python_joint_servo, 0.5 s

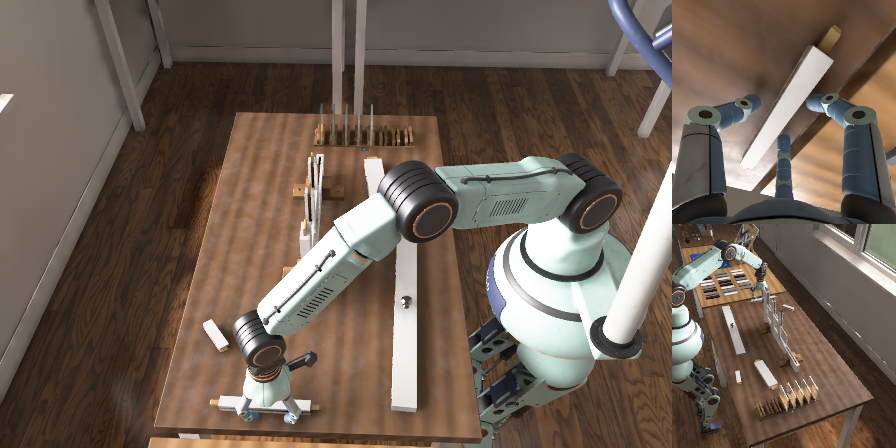R joints -26 61 65 -3 49 -61, 559 286 18, -1 0 -100, 2 100 0, 60, tips 0 -38 147, 33 19 147, -33 19 146. Torso joints 303. Base. Camera 414 805 1097, 2 -69 -72, -100 -3 0
arm.servo_j([-0.457, 1.064, 1.130, -0.056, 0.864, -1.056])
arm.gripper.move(0.060)
arm.move_thumb(0.000, -0.038, 0.147)
arm.move_index(0.033, 0.019, 0.147)
arm.move_middle(-0.033, 0.019, 0.146)
torso.move(0.303)
base.move(0.000, 0.000, 0.000)

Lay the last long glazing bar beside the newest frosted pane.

arm.gripper.move(0.025)
arm.move_thumb(0.000, -0.019, 0.146)
arm.move_index(0.016, 0.009, 0.147)
arm.move_middle(-0.018, 0.010, 0.147)
